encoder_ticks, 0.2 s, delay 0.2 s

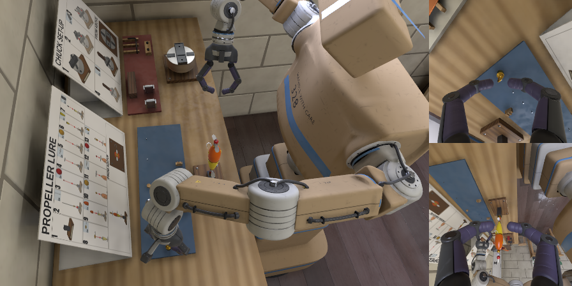R joints 117 47 -81 133 -67 22 23, 317 -131 217, 11 49 -87, -97 24 1, 20, tips 0 -18 130, 0 19 131. L joints 106 8 -130 55 -66 33 -81, 517 236 42, 0 1 -100, 77 -64 -1, 22, tips 0 20 130, 0 -19 131. Torso joints 445. Base. Camera 507 487 944, -17 -52 -84, -98 20 8
3375,2581,1128,3558,1291,2303,2314,20,0,-18,130,0,19,131,3259,2139,567,2672,1300,2420,1127,22,0,20,130,0,-19,131,445,0,0,2048

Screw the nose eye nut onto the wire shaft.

3375,2581,1128,3558,1291,2303,2314,20,0,-18,130,0,19,131,3225,2148,571,2676,1328,2391,1132,23,0,20,130,0,-19,131,445,0,0,2048
